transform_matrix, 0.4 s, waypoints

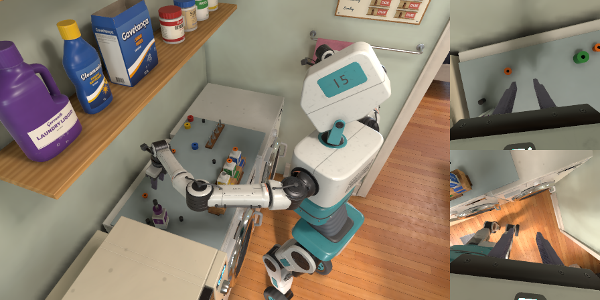R 330 -280 300, 0 0 -100, 0 -100 0, 62. L 597 478 87, 23 10 -97, 40 -92 0, 46. Base. Camera -233 782 1121, 53 -46 -71, -67 -74 -1
right matrix: 1.000 -0.003 0.001 0.330 -0.003 -1.000 -0.001 -0.280 0.001 0.001 -1.000 0.300; gripper: 0.062
left matrix: 0.886 0.401 0.234 0.597 0.389 -0.916 0.099 0.478 0.255 0.003 -0.967 0.087; gripper: 0.046
base: 0.000 0.000 0.000

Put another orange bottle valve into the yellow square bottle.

left matrix: 0.790 0.556 0.258 0.620 0.528 -0.831 0.174 0.548 0.311 -0.002 -0.950 0.067
